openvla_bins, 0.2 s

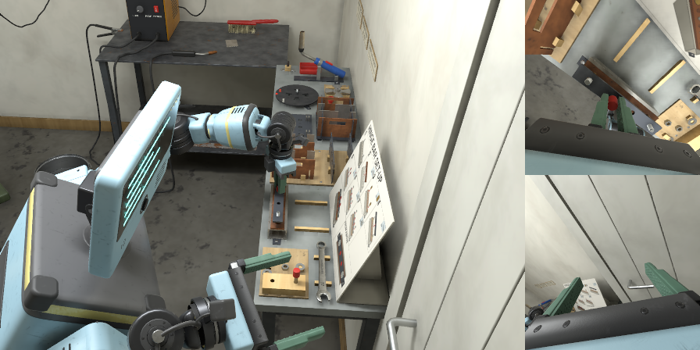R 51 173 701, 92 -18 36, 36 77 -52, 110. L 52 35 1444, 0 79 62, 40 57 -72, 16. Base. Camera 1827, 1 -79 -61

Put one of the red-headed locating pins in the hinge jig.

128 128 128 128 128 128 255 128 131 130 128 128 128 0 128 128 128
